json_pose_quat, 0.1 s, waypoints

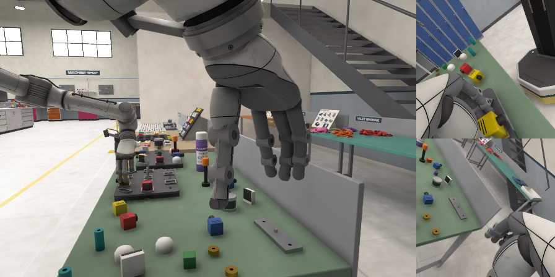R 588 -390 262, 0 0 -100, 94 34 0, 104, tips 9 -10 133, 25 112 135, 6 113 135, -11 113 131. L 572 387 57, 0 -1 -100, 25 97 -1, 32, tips 14 -24 134, 26 -72 136, 7 -72 135, -11 -47 60. Base. Camera 420 -620 349, 45 88 -15, 89 -45 -1
{"right": {"position": [0.588, -0.390, 0.262], "rotation": [0.001, 0.573, 0.819, -0.001], "gripper": 0.104, "thumb": [0.009, -0.010, 0.133], "index": [0.025, 0.112, 0.135], "middle": [0.006, 0.113, 0.135], "ring": [-0.011, 0.113, 0.131]}, "left": {"position": [0.572, 0.387, 0.057], "rotation": [0.001, -0.124, -0.992, 0.004], "gripper": 0.032, "thumb": [0.014, -0.024, 0.134], "index": [0.026, -0.072, 0.136], "middle": [0.007, -0.072, 0.135], "ring": [-0.011, -0.047, 0.060]}, "base": [0.000, 0.000, 0.000]}

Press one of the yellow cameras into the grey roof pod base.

{"right": {"position": [0.589, -0.390, 0.261], "middle": [0.007, 0.113, 0.135]}, "left": {"rotation": [0.004, -0.125, -0.992, 0.004], "gripper": 0.034, "thumb": [0.014, -0.023, 0.133], "index": [0.026, -0.074, 0.136], "middle": [0.007, -0.074, 0.135]}, "base": [0.000, -0.001, 0.001]}
